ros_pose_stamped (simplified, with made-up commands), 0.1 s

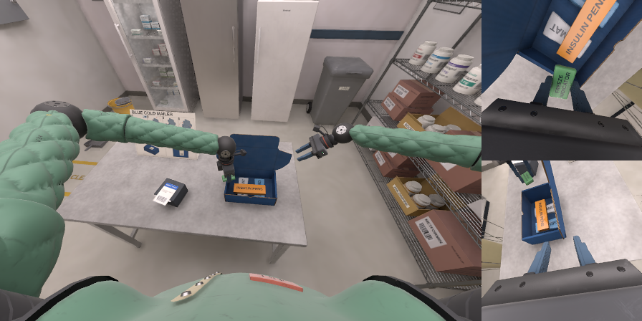R 690 -296 222, 5 71 -70, 100 -9 -3, 45. L 611 61 148, 0 0 -100, -97 -25 0, 37. Base. Head 0 49. Camera 143 -3 813, 65 0 -76, 0 -100 0
right_pose: {position: {x: 0.6898, y: -0.2959, z: 0.2218}, orientation: {x: -0.686, y: -0.618, z: -0.277, w: 0.268}}
right_gripper: {position: 0.0449}
left_pose: {position: {x: 0.6114, y: 0.0607, z: 0.1476}, orientation: {x: -0.791, y: 0.611, z: 0.002, w: 0.001}}
left_gripper: {position: 0.0366}
base: {forward: 0.0000, left: 0.0000, turn_left: 0.000}
head: {pan: -0.001, tilt: 0.849}

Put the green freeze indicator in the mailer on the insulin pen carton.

right_pose: {position: {x: 0.6900, y: -0.2959, z: 0.2221}, orientation: {x: -0.686, y: -0.618, z: -0.276, w: 0.267}}
left_pose: {position: {x: 0.6105, y: -0.0006, z: 0.1373}, orientation: {x: -0.791, y: 0.611, z: 0.000, w: 0.000}}
left_gripper: {position: 0.0351}
head: {pan: 0.002, tilt: 0.849}
